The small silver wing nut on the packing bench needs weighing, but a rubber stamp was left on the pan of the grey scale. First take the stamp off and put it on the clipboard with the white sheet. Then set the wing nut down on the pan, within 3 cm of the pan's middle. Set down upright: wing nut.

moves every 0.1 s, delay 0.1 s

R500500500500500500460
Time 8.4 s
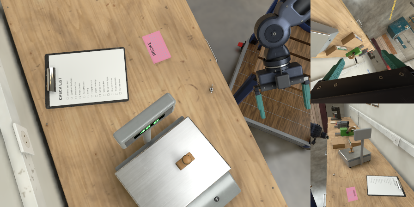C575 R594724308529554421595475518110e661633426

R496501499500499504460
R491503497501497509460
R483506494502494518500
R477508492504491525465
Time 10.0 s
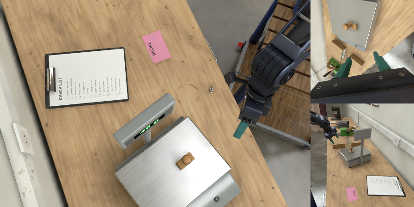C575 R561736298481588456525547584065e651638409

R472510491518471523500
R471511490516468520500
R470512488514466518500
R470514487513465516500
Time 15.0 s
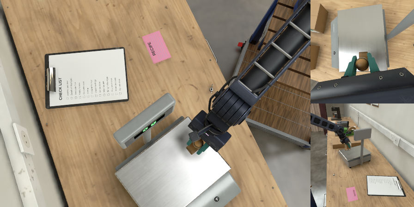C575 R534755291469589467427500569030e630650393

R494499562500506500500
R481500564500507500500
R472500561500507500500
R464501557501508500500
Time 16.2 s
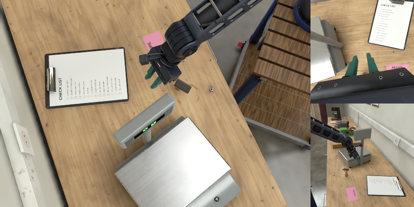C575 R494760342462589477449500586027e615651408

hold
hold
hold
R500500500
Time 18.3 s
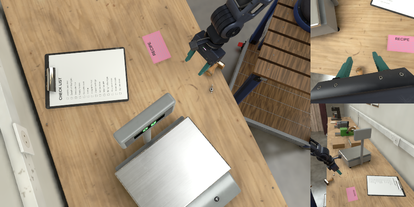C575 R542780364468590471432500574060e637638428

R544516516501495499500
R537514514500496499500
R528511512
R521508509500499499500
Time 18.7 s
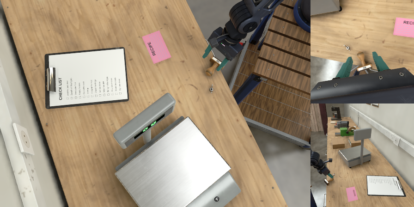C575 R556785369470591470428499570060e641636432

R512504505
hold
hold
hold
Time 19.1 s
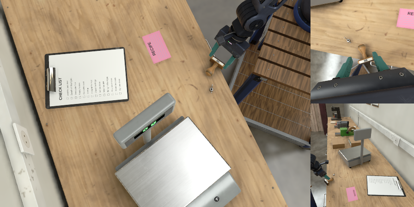C575 R561787372471591470428500569060e643636434

R497508496
R494516492
R490526488
R489529487
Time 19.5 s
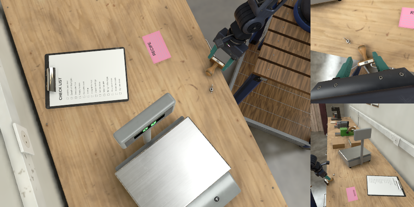C575 R560791370471591470428500569060e640637433

R489529488
R491525491
R493519494
R495514496
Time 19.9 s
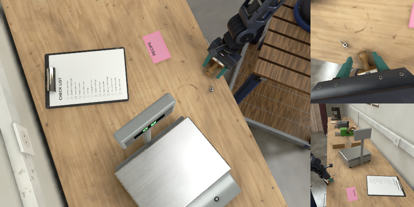C575 R556801366471591470428500569060e625642427

R498508497
hold
hold
R500500500500500500466
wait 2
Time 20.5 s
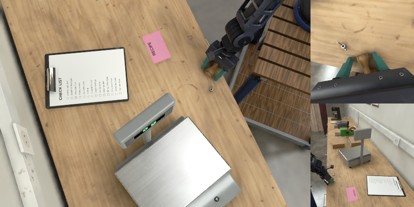C575 R556803365471591470428500569060e623644426

hold
hold
hold
hold
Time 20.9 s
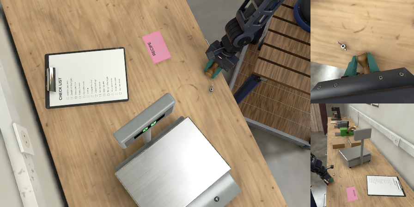C575 R556803365471591470428500569030e623644426

hold
R500498500
R500491500
R500481500
R500470500
R500463500
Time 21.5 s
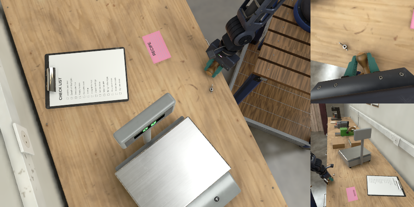C575 R556798365471591470428500569030e628641427

R500462500
R500467500
R500479500
R500490500
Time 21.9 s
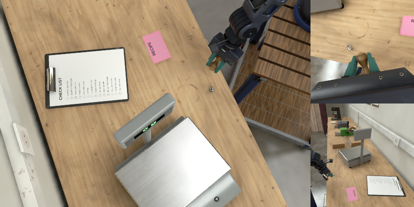C575 R556787365471591470428500569030e637638429

hold
hold
hold
R490500499
R478499499
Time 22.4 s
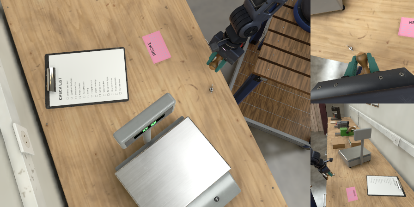C575 R555786365471591470428500569030e639637429

R461499498500502500500e479508490
R451498498500504500500e473510487
R440499496500506500500
R435498497500508501500
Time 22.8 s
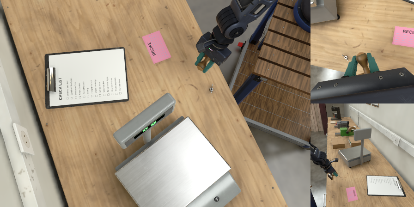C575 R539785364471591471430500572030e630641426

R432498497500509501500
R432498497500509501500
R431498497500509500500
R432498497500509500500
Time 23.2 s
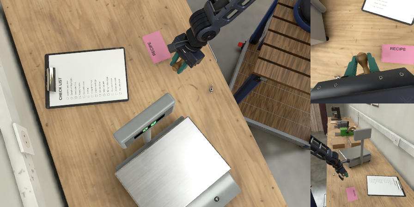C575 R515785363467591474438500579030e618647419

R432498497500509501500
R432498497500510501500
R432498497500510501500
R431498497500510500500
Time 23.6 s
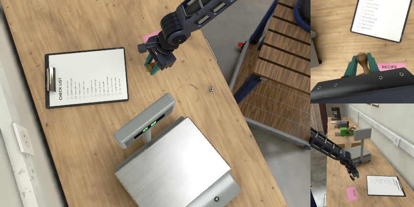C575 R494784361465591478447500585030e608653414

R431498497500509500500
R432498496500509501500e464535477
R432498497500509501500e465537478
R432499497500509501500
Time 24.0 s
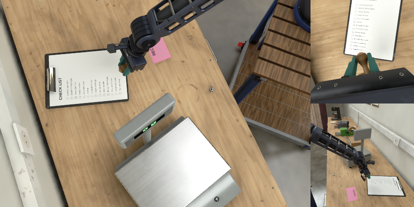C575 R467784360463591483458500591030e592668404

R432502497500508501500
R434506496500507501500
R438513497500505501500
R445520497500504501500
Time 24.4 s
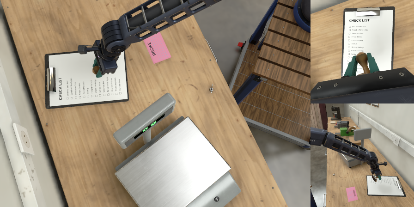C575 R443785358461591486466500594030e578685399

R458528498
R471532498
R484532500
R493529499
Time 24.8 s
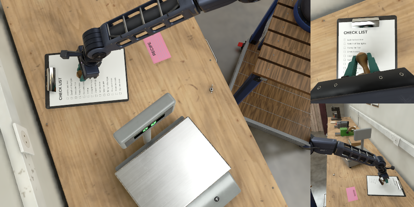C575 R431796358460591487468500595030e568700397

R498522500
R500516500
hold
hold
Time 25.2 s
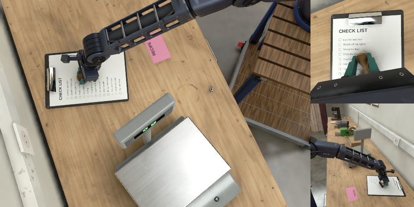C575 R431802358460591487468500595030e566703397

hold
R500501500
hold
hold
hold
R500501500500500500532
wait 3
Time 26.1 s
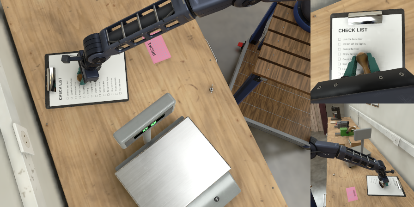C575 R431802358460591487468500595053e566703397

hold
hold
R502495500
R506487502
R513474503
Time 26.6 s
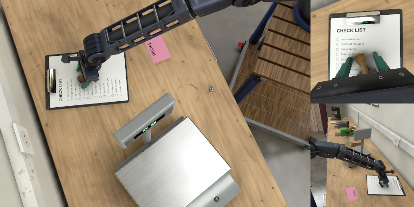C575 R431801358460591487468500595062e567701397

R522463505
R533458505500498500500
R545459505500495499500
R555466503500492499500e540445514
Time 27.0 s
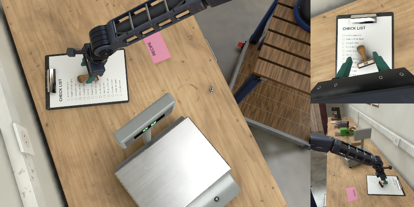C575 R442788360460591486466500594062e576686400

R561474501500489499500e542447516
R565483499500487500478
R567490499500486499500
R568495498500485499500
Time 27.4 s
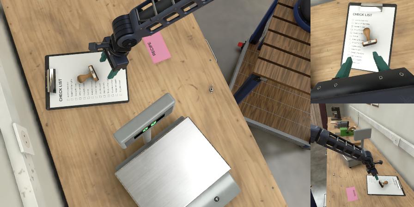C575 R464781360463591480453500588062e591668407

R569499497500485499500
R569501497500484500500
R569501497500484499500
R568501497500483499500
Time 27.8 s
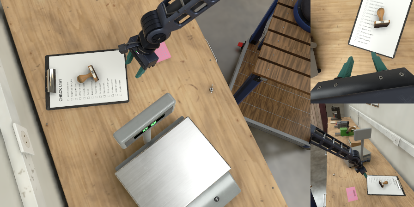C575 R488780359467591474437500578040e602657416

R568501497500483499500
R569501497500483499500
R569500497500484500500
R569500497500484499500
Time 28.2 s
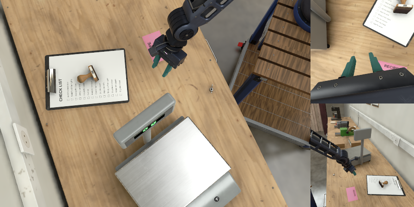C575 R512781358473591468422500563040e613649425

R569501497500485500500
R568502497500485499500
R568503496500486499500e531485512
R566506495500487499500
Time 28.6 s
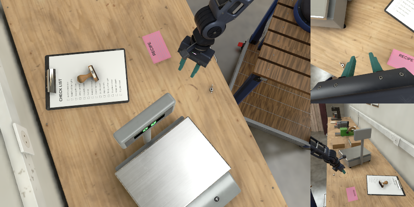C575 R536781358479591463412500548040e624643432

R562509493500488499500
R552516493500491500500
R539521490
R524524490
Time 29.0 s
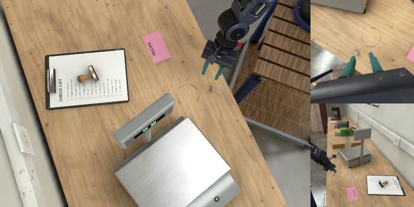C575 R556786355483591461407499538040e629640433

R510522490500499499500
R502517492
hold
hold
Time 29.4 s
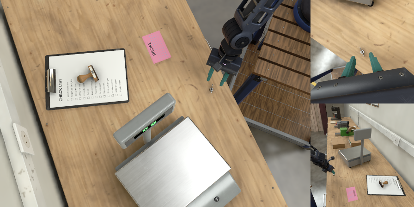C575 R558792353485591461407500537040e625642432

hold
hold
R499508497500499500500
R498517493500498500500
R496524490500497500500
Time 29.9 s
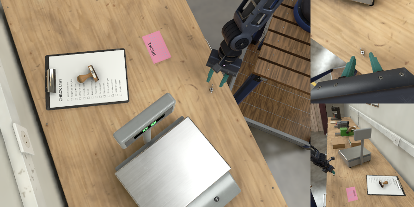C575 R558795351485591461407500536040e621644431

R496524490
R497520492
R498515494
R499508497
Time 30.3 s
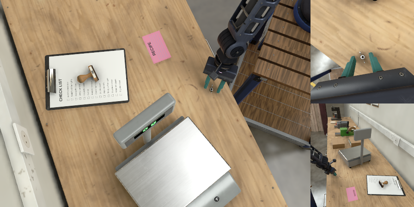C575 R557803348486591461406500534040e613648428

hold
hold
R500501499500500500468
hold
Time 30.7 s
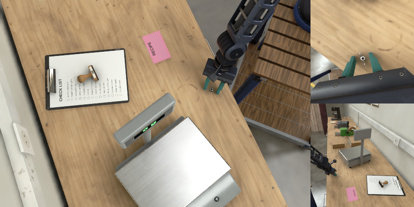C575 R557803348486591461406500534040e612648428

hold
hold
R499500500
hold
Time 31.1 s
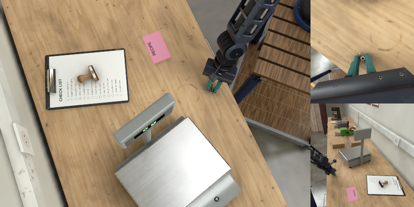C575 R557803348486591461406500534012e612649428

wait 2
R500499500500500500495
R500491500
R500482500
R500470500
